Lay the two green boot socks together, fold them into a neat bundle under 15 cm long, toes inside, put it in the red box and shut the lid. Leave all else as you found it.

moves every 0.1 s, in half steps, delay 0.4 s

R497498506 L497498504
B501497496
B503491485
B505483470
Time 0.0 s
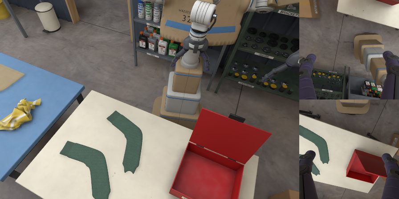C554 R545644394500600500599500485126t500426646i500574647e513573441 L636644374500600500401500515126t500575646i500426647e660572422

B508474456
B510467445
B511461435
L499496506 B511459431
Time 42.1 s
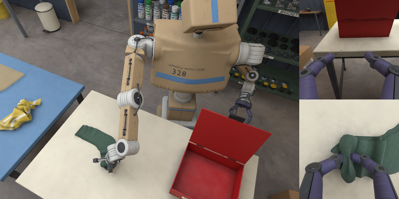C554 R449754328469594512483482597003t500489643i500508643e480671370 L631740385459517410409499541058t500538646i500463647e631700488

R492460511480484495500i500465477e402460541
R489456521485478494500e415454547
R484446532491470495500e418444554
R473444547496466497500t500526485e425444563
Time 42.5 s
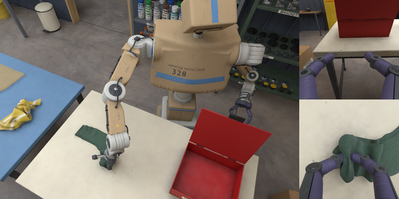C554 R448749329470595501474491596003t500489644i500508643e457661375 L631740385459517410409499541058t500538646i500463647e631700488

R464452556500466498500e432448568
R459462563502466498500i500466477e436462574
R457470567502466498500
R464482558502472498500
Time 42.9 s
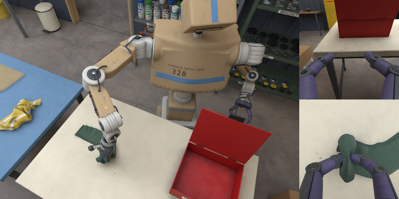C554 R444738335474595486455500589003t500488644i500507643e439650387 L631740385459517410409499541058t500538646i500463647e631700488

R474488541502480500500
R485492524502488500500
hold
hold
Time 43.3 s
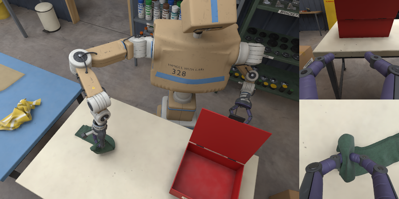C554 R435732348479596480434501575002t500488644i500507643e426645404 L631740385459517410409499541058t500538646i500463647e632700487

hold
hold
hold
R504496501
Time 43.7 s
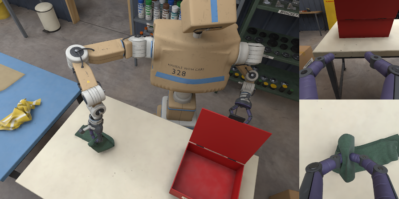C554 R433732351480596480430500572002t500488644i500507643e423646408 L631740385459517410409499541058t500538646i500463647e631700487

hold
hold
hold
hold
hold
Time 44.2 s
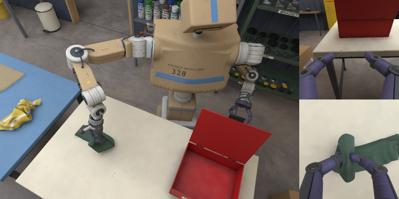C554 R433732351480596480431500572002t500488644i500507643e424645407 L631740385459517410409499541058t500538646i500463647e631700487

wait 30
R497496508501494494500
R492500513500486488500
R485504522501478478500
R478506529502470468500
R475506533503466462500
R473508533501464460500
R475514533498468457500
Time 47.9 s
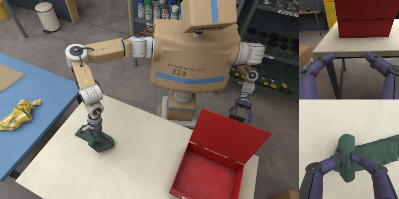C554 R432732352488597479426505567002t500488644i500507643e420647414 L631740385459517410409499541058t500538646i500463647e631700487

R477520533494474457500t500527484
R477528533486484456500
R480534532480492453500
R480536530480498457500
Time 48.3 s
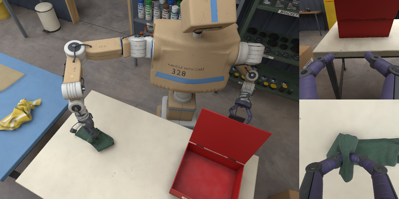C554 R427735359520596482416526547002t500488644i500506643e417652423 L631739385459517410409499541058t500538646i500463647e632700487

R483536524481500463500
R489534519487500476500
R494528513494500487500
R497520508
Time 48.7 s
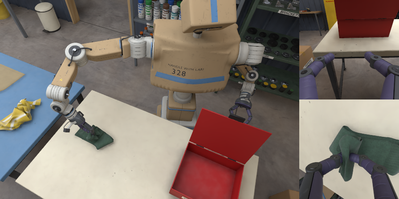C554 R422741366553581476426558534001t500488644i500506642e417658423 L631740385459517410409499541058t500538646i500463647e632700487

R499512504t500527485i500468478
R504502503t500520490i500477487
R504494501t500504498i500497499
R504490501t500491501i500514503
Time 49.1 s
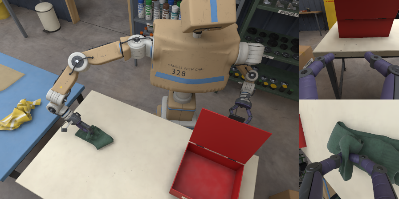C554 R420748369566570471437572529001t500488644i500506642e418666420 L631740385459517410409499541058t500538646i500463647e632700487

R504490501i500515504
R504488501t500486501i500520503
R502488500t500493501i500510502
R497490504t500495500i500506500
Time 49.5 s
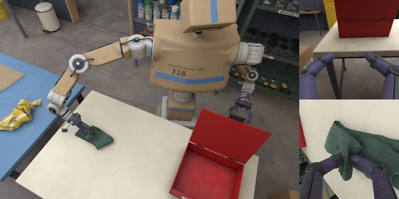C554 R420749369565570470437572529004t500487645i500507643e418666421 L631740385459517410409499541058t500538646i500463647e632700487

R489490507t500499500
R478486513
R470480516
R467472518501500504500
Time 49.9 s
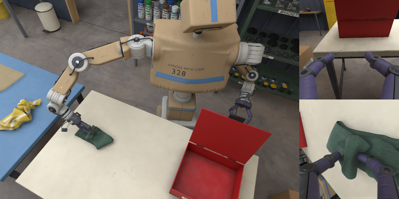C554 R420748369565570470437572529034t500474646i500525647e418665421 L631740385459517410409499541058t500538646i500463647e632700487

R470466514505500511500
R479452509509500521500
R494440503516500532500t500493500i500506500
R518438498521500539500i500507500
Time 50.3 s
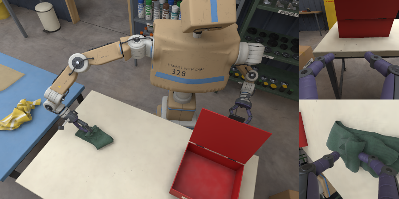C554 R414745371565570470436571529036t500474646i500526646e418663420 L631740385459517410409499541058t500538646i500463647e632700487

R539444493522498545500
R559454480520498549500
R575466468515500551500e500488502
R582476463512502548500e509480467
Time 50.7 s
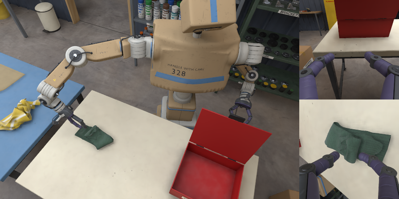C554 R410735373550583476425556535042t500470646i500529647e416651425 L631740385459517410409499541058t500538646i500463647e632700487

R579482464509502542500e518464440
R560486474506500529500
R540492485504500519500
R519496494
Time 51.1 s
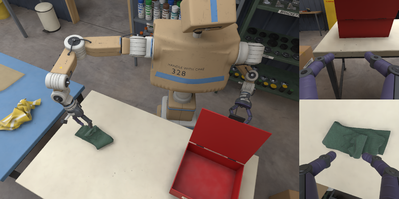C554 R422727368517598487411520540050t500467646i500533646e416647427 L631739385459517410409499541058t500538646i500463647e632700487

R506496499500500502500
hold
hold
R511508495504502503500t500504500i500495500
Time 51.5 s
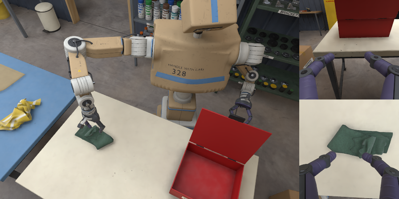C554 R433725363496600491409500541050t500467646i500533646e420642417 L631740385459517410409499541058t500538646i500463647e631700487

R520520489509504507500
R529536480515504510500t500505500i500495500
R536552475518506515500t500501500i500499500
R538560473518506515500t500508498i500488497
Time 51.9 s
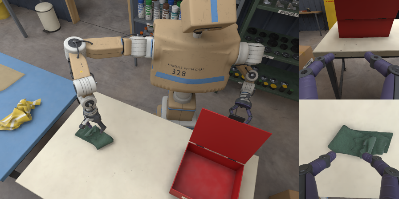C554 R433726362496600491409500542050t500467646i500533646e421641415 L631739385459517410409499541058t500538646i500463647e631700487

R535558477515504512500t500502500i500498500
R524558487511504510500t500510498i500485496
R509552495505502507500t500498501i500503501
R500544500
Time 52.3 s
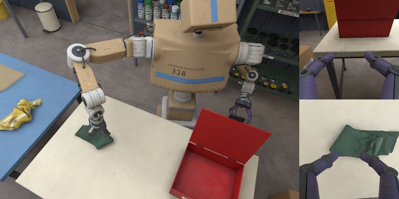C554 R439736358487599504411486544040t500471646i500528646e432643396 L631740385459517410409499541058t500538646i500463647e631700487

R500534502
R499522504
R500512502
R498502502500500502500t500507498i500490497
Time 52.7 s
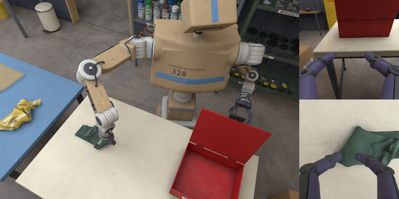C554 R443749355481597512414478545027t500477645i500520645e439650386 L631740385459517410409499541058t500538646i500463647e631700488

R496500503501500504500t500515495i500477492
R496500503503500506500t500523491i500466485
R497498504503500508500t500527487i500464479
R497496504505500509500t500521490i500472484
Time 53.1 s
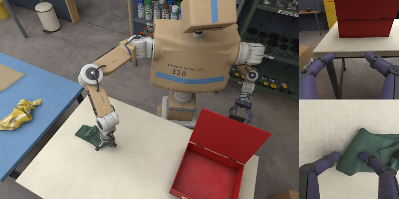C554 R443753355481598511413478545034t500474645i500525646e440652386 L631740385459517410409499541058t500538646i500463647e631700488

R497496504505500509500i500473485
R497498504505500511500t500521490i500471483
R497498506505500511500t500522488i500470481
R497498504505500511500t500523488
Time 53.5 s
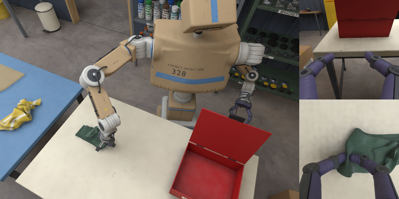C554 R442753356476596514415472545002t500488641i500507640e443653384 L631740385459517410409499541058t500538646i500463647e631700487

R496498503505500509500t500524488i500469480
R496498503503500504500t500524487
R495496505i500468479
Rt500524486i500467478
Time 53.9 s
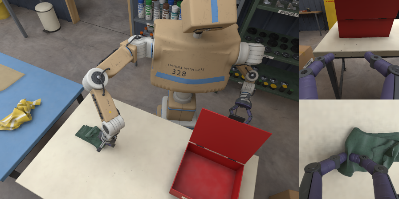C554 R441753356469594517417465543001t500489642i500506642e447654381 L631740385459517410409499541058t500538646i500463647e631700488

hold
hold
hold
hold
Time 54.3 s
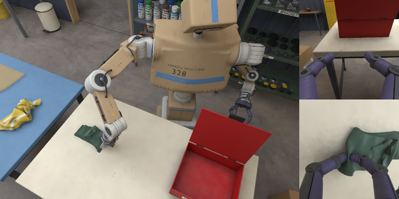C554 R440753357466592519418461543001t500489643i500507642e447654380 L631740385459517410409499541058t500538646i500463647e631700488

R500500502
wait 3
R497488504
R495476505
R491460509498500498500
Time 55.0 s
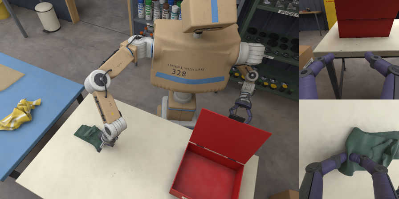C554 R440753357466592519418461543001t500489643i500507642e447654380 L631740385459517410409499541058t500538646i500463647e631700488

R485448510497502496500
R478454513494502487500t500525486e456462541
R474464517489504478500
R469468520484504472500
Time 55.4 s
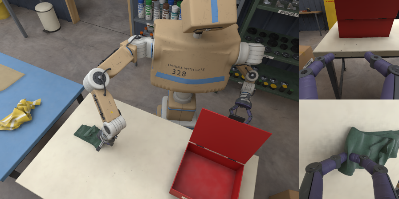C554 R438749358467593518418462543001t500489643i500507642e445651382 L631740385459517410409499541058t500538646i500463647e631700487

R465474520482504469500
R463480521482504467500
R461482523482506467500
R452484528480506465500i500467478
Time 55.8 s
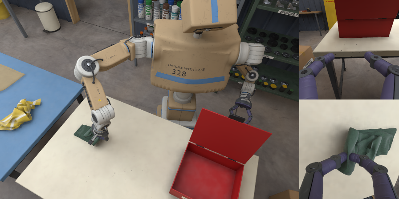C554 R433740360481598511415478547001t500489644i500507643e432644395 L631740385459517410409499541058t500538646i500463647e632700488

R443490533481506463500
R439496536481506463500
R439500536483506463500t500526485
R441510534482504465500
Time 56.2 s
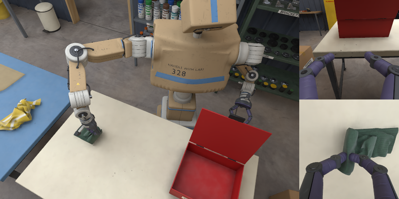C554 R424737365506600498415507552001t500489644i500506642e420647416 L631740385459517410409499541058t500538646i500463647e632700487

R443520531482502467500
R446528527484502470500t500527484
R448530525483502474500
R461528521487500480500
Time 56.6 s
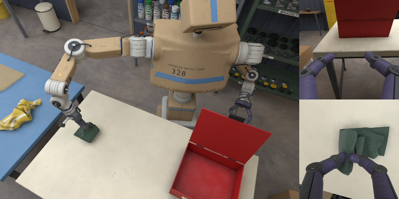C554 R411738372534593484423537552001t500488644i500506642e416652426 L631739385459517410409499541058t500538646i500463647e632700487

R478526515492500487500
R493520509497500494500
R501512504
R504502499498502500500t500519490i500477487
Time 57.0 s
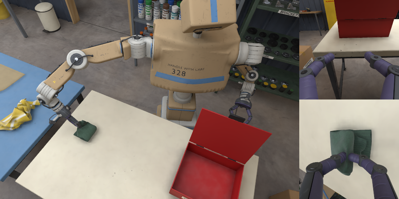C554 R401744377552582474433557547001t500488644i500506642e419662417 L631740385459517410409499541058t500538646i500463647e632700487

R504494499t500504498i500497499
R504490499t500489501i500516504
R504490499t500491502
R506490499t500484501i500523503
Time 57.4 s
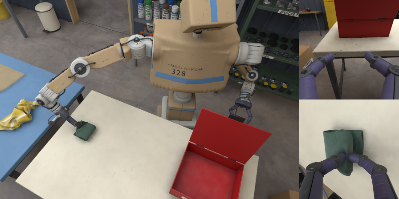C554 R400748378554579473435560546001t500488644i500506642e420668417 L631740385459517410409499541058t500538646i500463647e632700487

R506490501t500494501i500510502
R502486502t500490500i500511500
R496480503i500506500
R489470507
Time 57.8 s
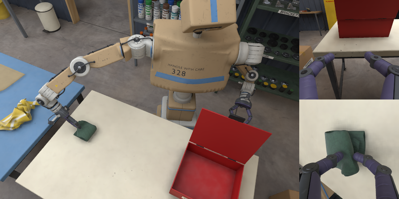C554 R400747377554579472435560546027t500477646i500521646e419666417 L631740385459517410409499541058t500538646i500463647e632700487

R487462508500500502500
R496458503503500508500e501472490
R506458499506502515500e496452501
R521460493509502521500e487436539
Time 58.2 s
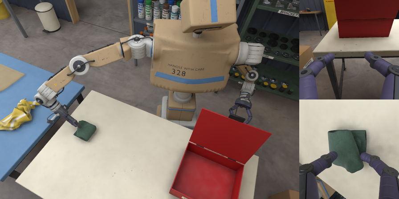C554 R398743378554580472435560546047t500468646i500531647e419664417 L631740385459517410409499541058t500538646i500463647e632700487

R536464491513500526500
R544468488514498530500
R549464480517500539500
R554460475518500545500
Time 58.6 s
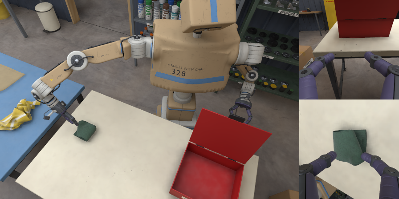C554 R399735377544586474430551549048t500467646i500532647e417654421 L631740385459517410409499541058t500538646i500463647e632700487

R552460475516500547500
R545466478513502540500
R534476484510502528500
R521486491506500515500
